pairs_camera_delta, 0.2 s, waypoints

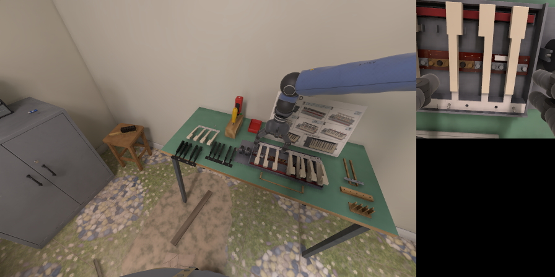R 341 42 853, 1 73 68, -91 -27 30, 118, tips 0 -71 176, 15 69 178, -15 70 178. Base. Camera 703, -1 -73 -69

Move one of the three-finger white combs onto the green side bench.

position x=+2 y=+4 z=+1 rotation rx=-0.2 ry=+0.1 rz=-0.1 grip=+1 thumb thumb_x=+0 thumb_y=+0 thumb_z=+0 index index_x=+0 index_y=+0 index_z=+0 middle middle_x=+0 middle_y=+0 middle_z=-1 | base forward=+0 left=+0 turn_left=+0.0
